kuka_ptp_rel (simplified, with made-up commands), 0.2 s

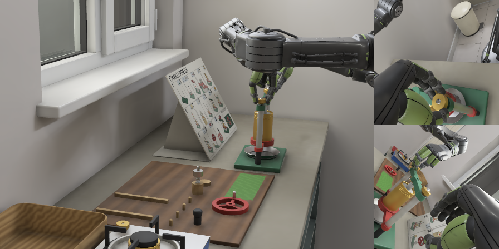R joints 53 31 -32 63 116 -84 -85, 554 -133 207, 11 59 -80, -15 80 58, 30, tips 15 25 124, 21 69 125, 4 70 125, -12 70 122, -28 72 109. L joints 89 42 -86 89 123 -79 -72, 455 129 219, 3 0 -100, 44 90 1, 20, tips 15 -27 124, 24 -61 126, 6 -62 125, -10 -43 56, -22 -42 51. Torso joints 408. Base. Camera -393 1657 588, 57 -78 -25, -80 -60 2

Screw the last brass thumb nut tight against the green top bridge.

R: PTP_REL {A1 -0.03, A2 0.04, A3 0.01, A4 0.11, A5 0.01, A6 0.03, A7 0.04}
R: GRIP(30.4)
L: PTP_REL {A1 -0.01, A2 -0.11, A3 0.04, A4 -0.11, A5 0.07, A6 -0.48, A7 -0.57}
L: GRIP(4.8)
